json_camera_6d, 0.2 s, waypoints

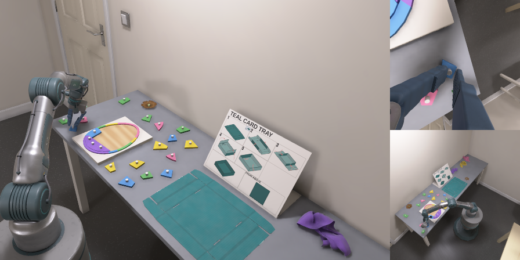R -661 -38 1693, -35 78 52, -93 -25 -26, 17. Base. Camera 1768, 5 -82 -57
{"arm": {"position": [-0.661, -0.038, 1.693], "rotation": [0.073, 0.579, -0.812, -0.932, -0.250, -0.262], "gripper": 0.017}, "base": [0.000, 0.000, 0.000]}

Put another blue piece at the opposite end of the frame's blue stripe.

{"arm": {"position": [-0.663, -0.038, 1.694], "rotation": [0.093, 0.581, -0.808, -0.928, -0.244, -0.283], "gripper": 0.017}, "base": [0.000, 0.000, 0.000]}
